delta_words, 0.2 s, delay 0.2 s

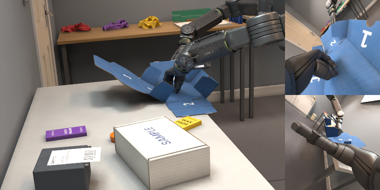R 161 455 1851, -9 96 -27, -30 -28 -91, 81, tips 102 1 26, 22 119 83, 3 127 88, -15 121 82, -34 105 70. L 99 453 1529, -15 98 15, 31 19 -93, 6, tips 12 -31 104, 18 -49 106, 3 -49 105, -11 -49 103, -23 -52 92. Base. Camera 1270, -2 29 96, 100 7 0

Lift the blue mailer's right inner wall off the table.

R left 14 up 59 near 43 tipnear 1 ccw 9t500500500i501506492m501503497r500500500l502499502 L right 1 down 14 tipaway 0 open 15t505515503i500500500m500500500r500499500l500500500 B500500500
